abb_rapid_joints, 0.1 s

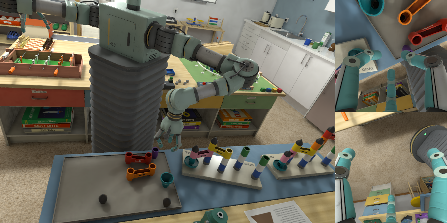R joints 96 25 74 115 36 124 -95, 164 -587 368, 0 0 -100, 0 100 0, 142, tips 0 -82 147, 71 41 147, -71 41 147. L joints 95 92 -127 135 -138 81 -21, 245 414 139, 0 1 -100, 69 -73 -1, 44, tips 0 30 147, 26 -15 147, -26 -15 146. Torso joints 443. Base. Camera 906 669 777, -76 -33 -55, -50 85 17
T_ROB_R: MoveAbsJ [96.4,24.7,73.7,115.2,35.6,124.0,-94.9], vmax, fine, tool0;
T_ROB_R: g_MoveTo 142.1;
T_ROB_R: Set_thumb [0.0,-81.8,146.7];
T_ROB_R: Set_index [70.7,40.8,146.7];
T_ROB_R: Set_middle [-70.7,40.8,146.7];
T_ROB_L: MoveAbsJ [95.1,91.8,-127.2,135.4,-137.7,81.3,-21.4], vmax, fine, tool0;
T_ROB_L: g_MoveTo 44.3;
T_ROB_L: Set_thumb [0.0,30.1,146.6];
T_ROB_L: Set_index [26.2,-15.3,146.8];
T_ROB_L: Set_middle [-26.0,-14.8,146.3];
Set_torso [442.9];
Set_base [0.0,0.0,0.0];

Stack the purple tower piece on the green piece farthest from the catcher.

T_ROB_R: MoveAbsJ [96.7,24.7,73.4,115.2,35.3,124.0,-95.0], vmax, fine, tool0;
T_ROB_L: MoveAbsJ [84.6,82.1,-127.5,138.3,-146.1,74.9,-6.4], vmax, fine, tool0;
T_ROB_L: g_MoveTo 44.0;
T_ROB_L: Set_thumb [0.0,29.5,146.6];
T_ROB_L: Set_index [25.8,-15.0,146.0];
T_ROB_L: Set_middle [-25.3,-14.7,146.1];
Set_torso [441.0];
Set_base [0.0,0.1,0.0];
